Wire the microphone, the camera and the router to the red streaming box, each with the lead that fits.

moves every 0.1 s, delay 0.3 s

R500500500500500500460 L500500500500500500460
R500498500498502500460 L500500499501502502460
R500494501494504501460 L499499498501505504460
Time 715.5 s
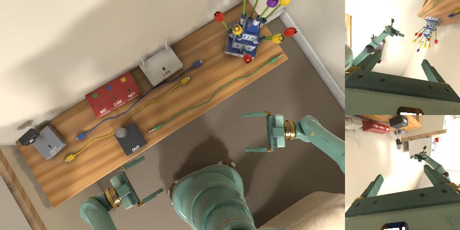C585 R566740252400507493508511401110e627674220 L487731218585508551448513584110e479678152

R501491502489507502466 L499499498502509507466
R500488504486509502500 L498500497503512510500
R500487504484510502500 L497500497503513511500
R501488503484510502500 L497500496503513512500
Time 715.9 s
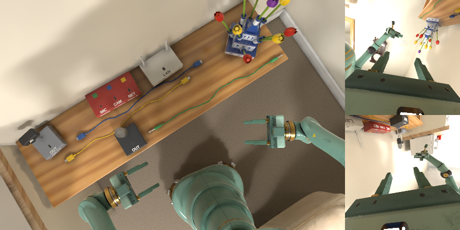C585 R566738252400505498502503400036e634672220 L487731217588512545454509588037e477677154

R501489503484510503500 L497500496503513511500
R501490504484510503500 L497501496503513511500
R501492504484510503500 L496501496502514511500
R501493504484510503500 L495501496502514511500
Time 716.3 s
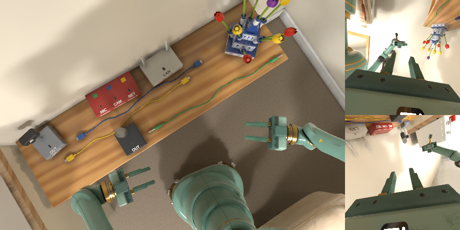C585 R566733254401503512488479403036e645669220 L486731216592525529471498596036e474674157

R500493503484510503500 L495501496502514511500
R500493503483510504500 L495501496502514511500
R501494503483509504500 L496501495501514511500
R501495502483509504500 L495502495501514510500
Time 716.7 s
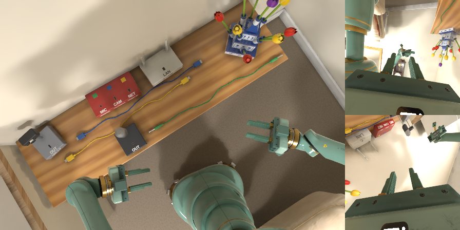C585 R566730256403504525476456413036e651667218 L484732214591539511491492599036e472672160

R501495503484509504500 L495502495501515510500
R501495503484509504500 L495502496500515510500
R501495502484509504500 L495501496500515510500
R501495502483509504500 L495501496500515509500
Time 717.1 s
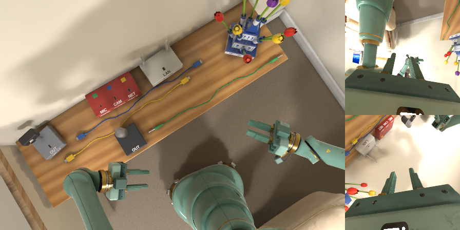C585 R566727257407506537468435431036e655666216 L482732212585552493513491599036e471670164

R501495502483509505500 L494501496500515509500
R500495502484509505500 L494502496500515509500
R501496502484509505500 L494502496500515509500
R501495502484509505500 L494501496499515509500
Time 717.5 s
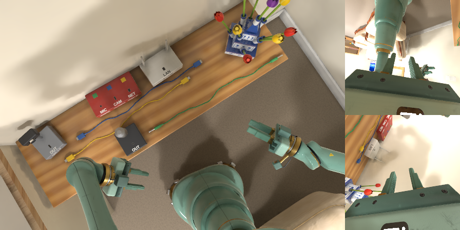C585 R567725258412511547465419454036e659665213 L479733210574563475536495593036e472668168

R501495502484509506500 L495501496499515509500
R500495502484509506500 L495501496499516509500
R500496502485509506500 L494501497499516508500
R500495502485509506500 L494501498499515508500
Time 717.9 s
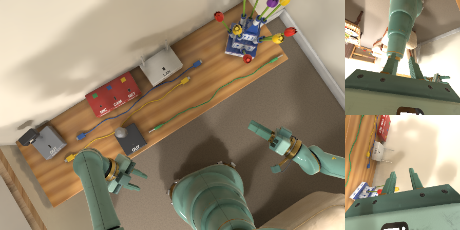C585 R567724260418517554467408479036e662665210 L477734209558571460556501583036e473667170

R499494503485509507500 L494501498498515508500
R499494503485509507500 L494500498498516508500
R499495503485509507500 L494500498499516507500
R499494503485510508500 L494500499499516507500
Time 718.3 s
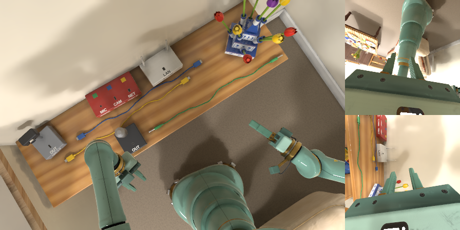C585 R567722261424523560475403505036e663666207 L474734208538576447572511568036e475666173

R499493503485510508500 L495500499498516507500
R499492503486510508500 L494499500498516507500
R499492504487511508500 L494499500499516507500
R498492505487512508500 L494499500499516507500
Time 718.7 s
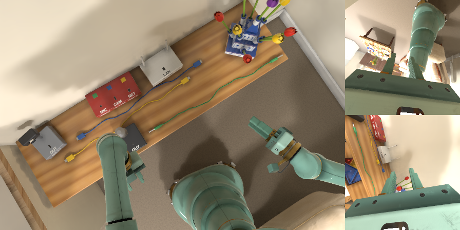C585 R567719262430529565488405529036e664667204 L472735207517577439585520549036e478666175

R497490507487513507500 L494499500498517506500
R497489508488514505500 L494498501498517506500
R498489509489514500500 L494498503499517506500
R498490510489513495500 L495498503499516506500
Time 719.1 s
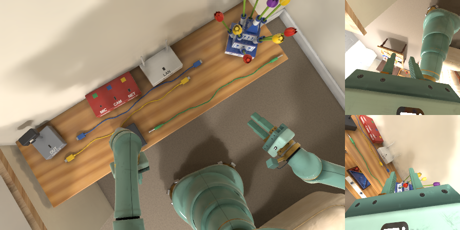C585 R566716265438535570505412548036e662668204 L469734207495576436592529527036e480667176

R499492509490511490500 L494498503498516505500
R500495507491508486500 L494498502498517505500
R502497504492504483500 L493497503498517505500
R503499503493502482500 L493497503498517504500
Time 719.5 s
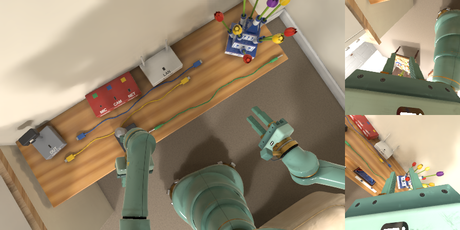C585 R565712269454549574510420559036e658669208 L466733209473574438593537504036e482668175

R504501502493501482500 L493497504498517504500
R504502502493500482500 L494497504497517503500
R505502502493500481500 L493497505497517503500
R506503502493500481500 L491497504496517502500
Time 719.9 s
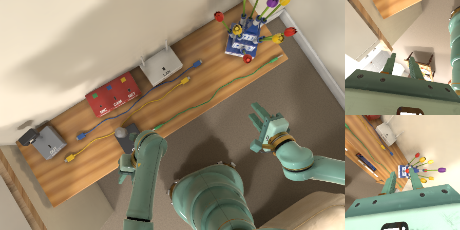C585 R567712270471566569493426567036e652670214 L463732210454570445588542479036e482669173

R507504502493500482500 L491497504496516501500
R507504502493500482500 L491497504495516499500
R508505501492500482500 L489497503494516498500
R508506500492500482500 L488497503494516497500
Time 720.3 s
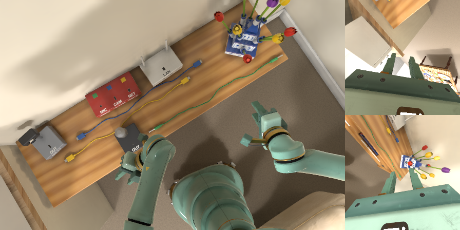C585 R569713271490578562474438574036e644671218 L460731212439565455579543456036e480670171

R509506501493501482500 L487497502493515496500
R510506501493502482500 L486497502492515495500
R510507501493502482500 L486498501492514494500
R510508500494502482500 L485498500492513492500
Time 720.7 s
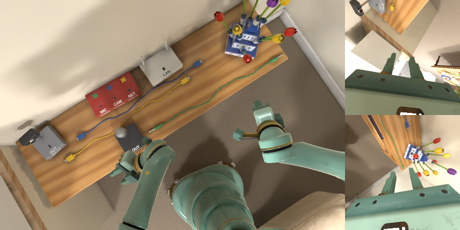C585 R573716272512584553460455580036e634673220 L455730214433564464568534435036e474668169

R511509500494502482500 L484497499492513491500
R511509500494503482500 L483496499492513491500
R511511500494503482500 L484496498493512491500
R511514500494502482500 L484495499494512491500
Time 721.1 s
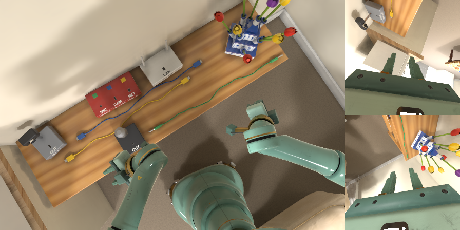C585 R577719272536582545453475584036e624674219 L449729214433568469556519419036e467665166

R510514500494502484500 L485495499495512492500
R507511500496502488500 L488496499496509493500
R504507499498501493500 L493497499497505496500
R502503499499500497500 L498498499
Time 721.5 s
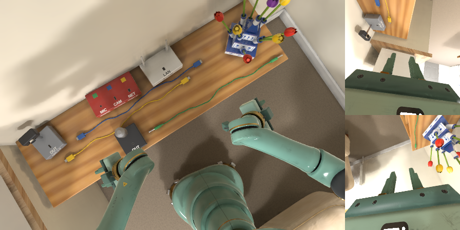C585 R582725273557574536452495588036e613674220 L442727213437574474542504409036e459661162

hold
L501499499500500500500
hold
L500500500
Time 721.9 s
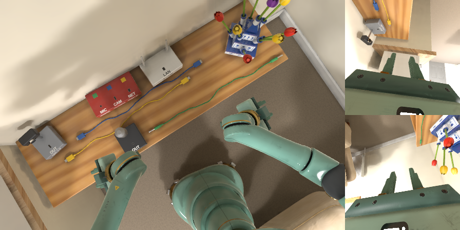C585 R583727272563570533453500588036e610673220 L440727213439575475538500407036e457660161

hold
hold
B502500501
B504500502
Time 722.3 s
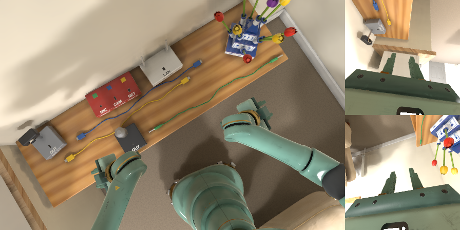C585 R582727272562571533453500588036e610674220 L440727213439575475538500407036e457660161

B507500503
R500500501 B511500504
B514500505
B516499506
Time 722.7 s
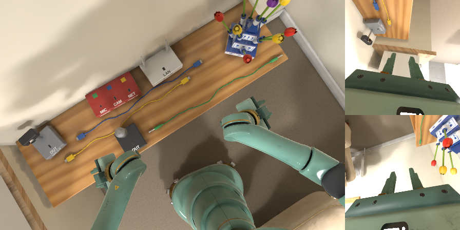C585 R581727274562571534452500588036e609674222 L439727214439575475538500408036e456660162

B518499507
B521500509
B523500509
B525500510
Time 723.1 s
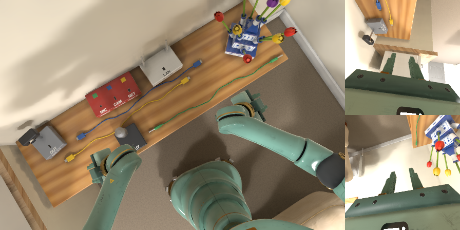C585 R577727281562571535451500587036e606673229 L436727218440575474540500408036e454660167

B527500511
B528500511
B529499511
B530499512
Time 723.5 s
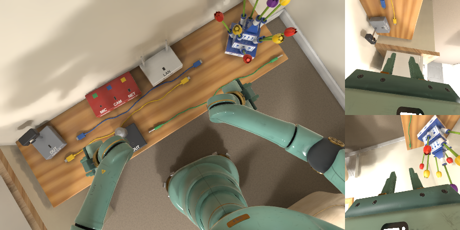C585 R569727290561571537448500586036e599673239 L430727224441575472542500409036e449660173

B530500512
B531500512
B530500512
B529500512
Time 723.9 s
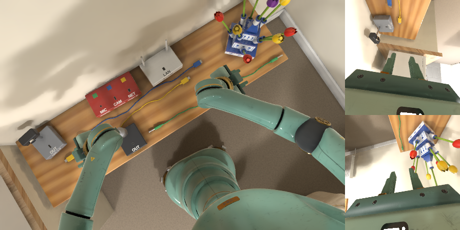C585 R560727302559571539445500584036e591673252 L423727231441575470546500411036e444660180

B529499511
B527499511
B526500510
B524500509
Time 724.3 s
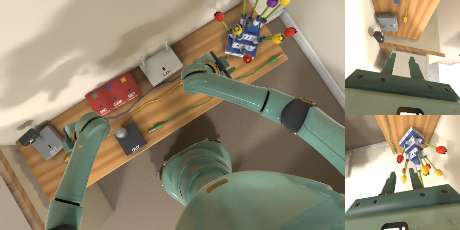C585 R549727313558571541442500582036e583673264 L415727237443575468549500413036e438660188

B522500509
B520500508
B517499507
B514499506
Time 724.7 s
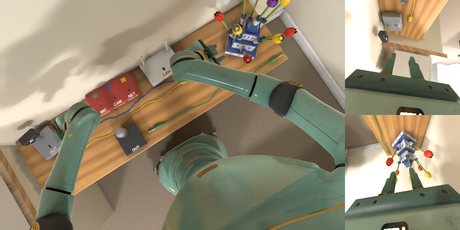C585 R541727322557571542440500580036e576673274 L409727242444575466551500414036e433660194

L501499499 B512500505
B509500503
B506500502
hold
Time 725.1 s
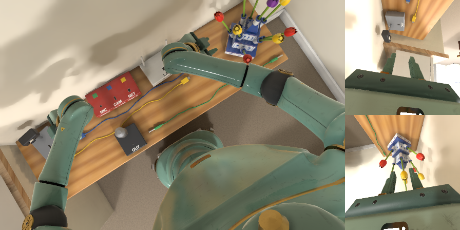C585 R536727328556571543439500579036e571673281 L405727246444575465553500415036e430660197

hold
hold
R501500499 L501500499
R500503500e499505497 L500503500e501505499
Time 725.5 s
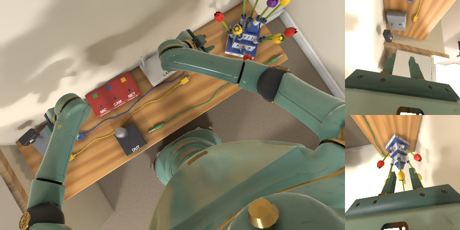C585 R534727329556571543438500579036e570673282 L404727246444575465553500415036e429660198

R500508500e498512494 L500508500e502511499
R500513500e498518492 L500513500e503517498
R500516500e498522493 L500516500e503522498
R500521499e498525493 L500521499e503525498
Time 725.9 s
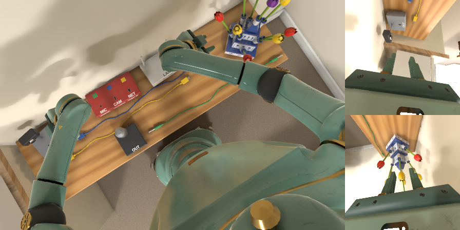C585 R534728329556571543439500579036e570676281 L404728246444575465553500415036e430662198

R500525499e498525494 L500525500e504527499
R500527500e497524495 L500527500e504526500
R500525500e498523495 L501525500e503525500
R500522500e498524495 L500522499e502524499
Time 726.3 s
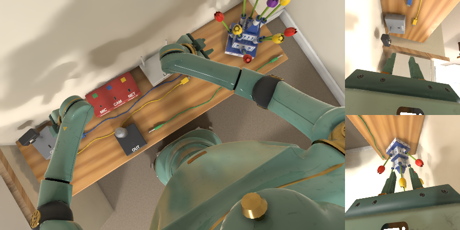C585 R534737329556571543439500579036e569685278 L404737246444575465553500415036e431672197

R500521499e499524496 L500521499e502524499
R500520499e499524496 L500520500e501523499
R500520500e499524496 L500520500e501523499
R500521500e499523497 L500521500e502524499
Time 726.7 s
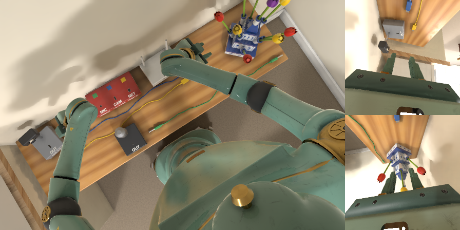C585 R534747329556571543439500579036e568695276 L404748246444575465553500415036e432683197

R500521500e499523497 L501521499e502524499
R500522499e499523497 L501521499e501523500
R500521499e499523496 L500521500e501523500
R501520500e499523496 L500520500e501523500
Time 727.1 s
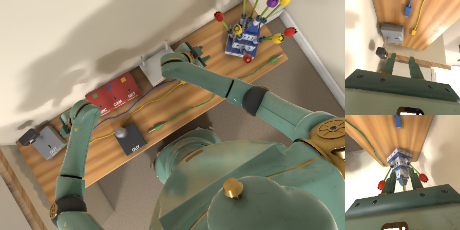C585 R534756329556571543439500579036e568705275 L404757246444575465553500415036e433693197

R500518500e499523497 L501519500e501523499
R500520500e499523497 L500520500e501524499
R500522500e499524497 L500522500e501524500
R500522500e499524496 L500522499e501525499
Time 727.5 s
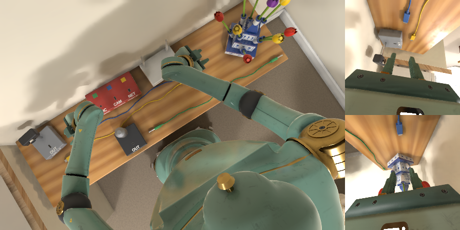C585 R534765329556571543439500579036e567715273 L404765246444575465553500415036e433702196

R500521499e499524496 L501520500e501525499
R501521499e499524496 L501521500e502525499
R501522500e499524496 L500522500e502525500
R500520500e498524496 L500521500e501525499
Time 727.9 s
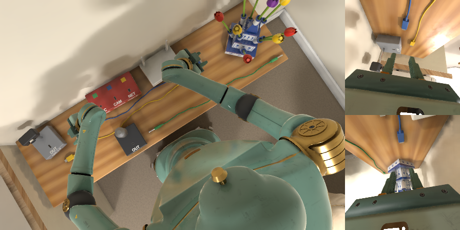C585 R534774329556571543439500579036e567725272 L404774246444575465553500415036e434713196

R499521500e498524496 L500521499e502525499
R500521500e497524495 L500521499e502526499
R500519500e497524494 L500519500e503526499
R501516499e498525493 L500516500e503526498
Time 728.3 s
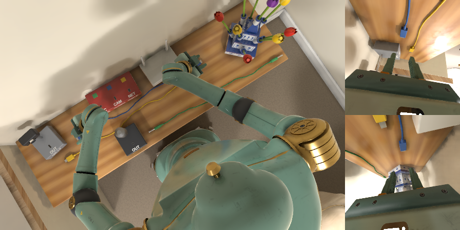C585 R534784329556571543439500579036e566735270 L404784246444575465553500415036e434723196

R500511500e497521493 L500511500e503523498
R500507500e497513493 L500506499e504515498
Re497504495 Le504507499
hold
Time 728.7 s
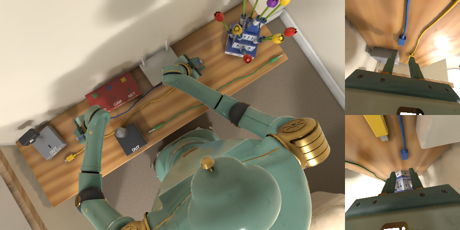C585 R534790329556571543439500579036e565745267 L404791246444576465553500415036e435734195

hold
hold
R500500500
B501500501
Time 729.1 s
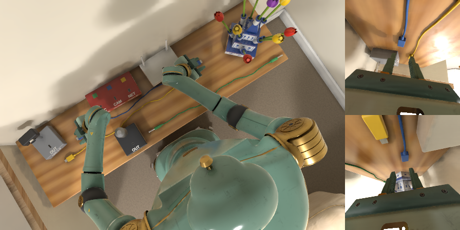C585 R534791329556571543439500579036e564746266 L404791246444575465553500415036e436736194

B505501503
B509502505
B510502505
B506502503
hold
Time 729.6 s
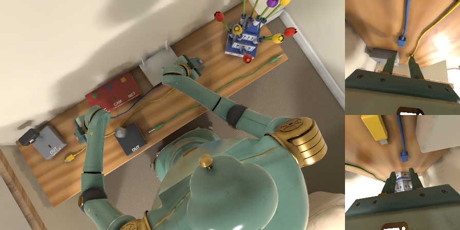C585 R533791330556571544438500579036e562746268 L403791246444575465553500415036e435736195

hold
hold
hold
hold
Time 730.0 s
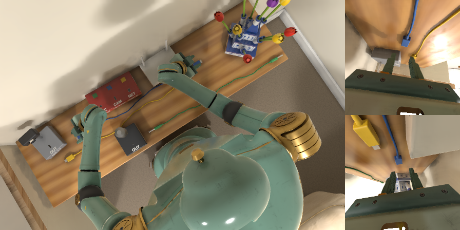C585 R530791331556571544438500578036e560746269 L401791247445575465554500416036e434736196

hold
R506509501500500500504 L501510502
R509519502 L502521505
R508521502 L502522505
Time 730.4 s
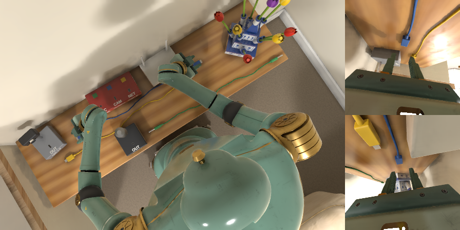C585 R530791332556571544438500578036e560746269 L401791247445575465554500416036e434736196

R504517501 L501518503
R501515500 L501515500
R500513500 L501513499
R500508500 L500508500
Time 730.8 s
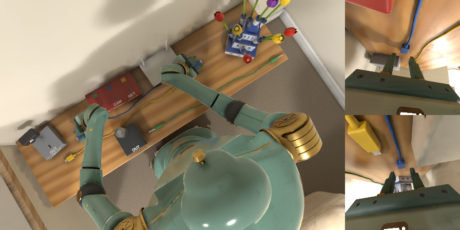C585 R533798332556570544438500578040e562746271 L401799248445575464554500416036e435736200

hold
hold
R500502500500500501460 L500501500500500500464
hold
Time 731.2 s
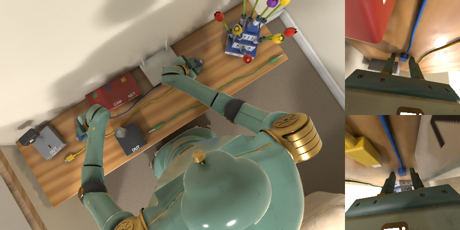C585 R533802332556570544438500578040e562745272 L401803248445575464554500416036e436736201

hold
hold
hold
hold
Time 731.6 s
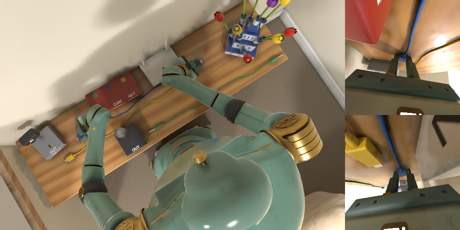C585 R533802332555570545438499578019e562746271 L402803248445575464554500416019e436736201

R500494500500500500500 L501490501
R498486499 L502478501501499501500
R495478495500501503500 L499473499504495503500
R493477491501501506500 L494476496507490506500
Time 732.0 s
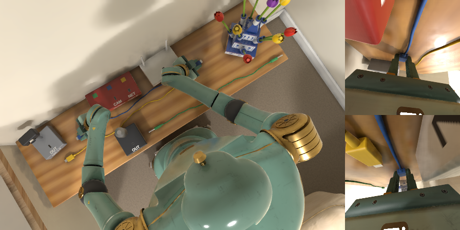C585 R533802332555571544438500578019e562746271 L402803248445575464554500416019e436736200

R491483491502502509500 L491481496509487507500
R489490491502502512500 L490487497510486508500
R488494491501502513500 L490490497510487509500
R488495491501501513500 L490491497510487509500
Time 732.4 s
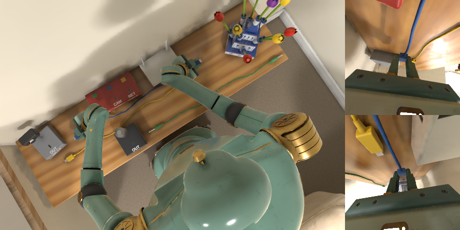C585 R530794330551574544438495579019e563747267 L401793248444575465561509421019e436737197

R487495491501501513500 L490492496510486508500
R486495491502501514500 L491493496510486508500e499500497
R486495492502501514500 L492494497510487509500
R486495492501501514500e510502496 L491494497511487509500
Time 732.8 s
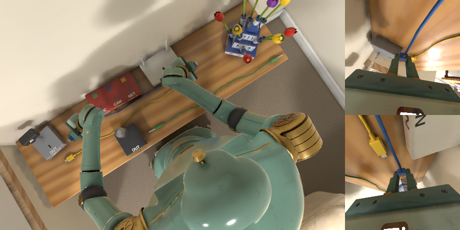C585 R525791326538581545442483580019e566749262 L396789247441573465573528438019e436737196

R486495491501500513500 L492494497511487508500
R485495491502500513500 L492494497511487508500
R484495492502500514500 L492495497510487508500
R484494492502500514500 L492496496510487509500
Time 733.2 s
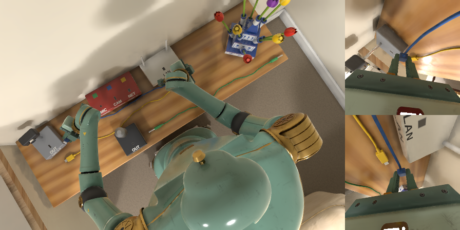C585 R519789322521586546449470580019e570750260 L392786245440571464579546459019e436737194

R484495492501499513500 L493497496511487509500
R483495493501499513500 L494497496511486508500
R482495492502498514500 L494496497511486508500
R482494492502498514500 L493496497510487508500
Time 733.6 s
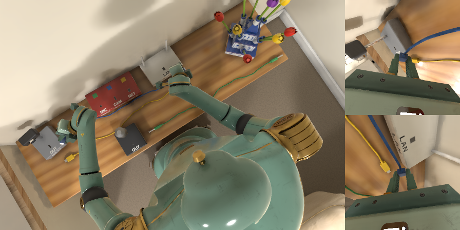C585 R512787319504587549455458579019e573751258 L389784244438569463578560482019e438738194

R482495492502498513500 L494497497510487508500
R480495492501498513500 L494498497511487508500
R479495491501497514500 L494498497511487509500
R479494491501496514500 L494498497510487509500
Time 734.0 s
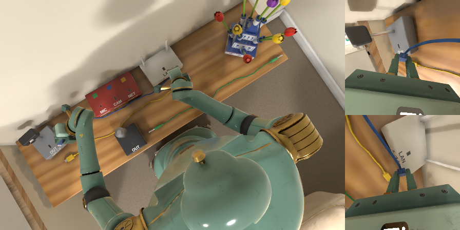C585 R505785316486585550463448577019e577751257 L386783243437567461571570507019e439739195

R478494491501496513500 L495498497510487508500
R477495492501496513500 L495498497511487508500e501500502
R476495491501495513500 L495498497511486508500e501500502
R474495490500495513500 L495498497511486508500
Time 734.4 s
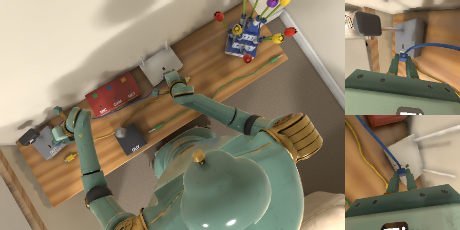C585 R496783312467580551470441575019e580751258 L384782242436565459558576531019e441740196

R472495490499494513500 L496499497510487508500
R471496490498493512500 L496499497510487508500
R470497489497492511500 L496499497511487509500
R469497488496492510500 L496499498511487509500
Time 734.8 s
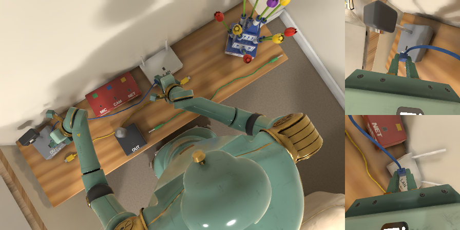C585 R485781308450572548477435573019e580751260 L381782240437565457540574553019e442740197

R468497488494491509500 L496500498510487508500
R469498488492490507500 L496499498510487508500
R470499489491490505500 L496499497511486508500
R472500489490491503500 L497499497511486508500
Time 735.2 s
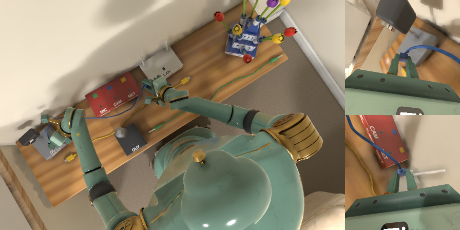C585 R472780303435565539479436573019e577750264 L380782239437563455519569570019e444741199

R475500490489492502500 L497500498511487508500
R478501491488492500500 L497500498510487509500
R481502491488492499500 L498500498510487509500e500499504
R482501491488493498500 L498500498511487508500
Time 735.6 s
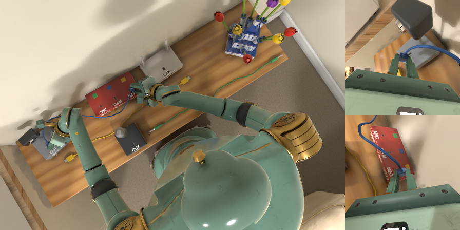C585 R460780298427565521473444578019e569747272 L378781238439563452496558582019e445741201

R484501492488494497500 L497500497511487508500
R487501492488494497500 L497500498511487508500
R489501493488495497500 L498500498510486508500
R490501494488495496500 L498500498510487508500
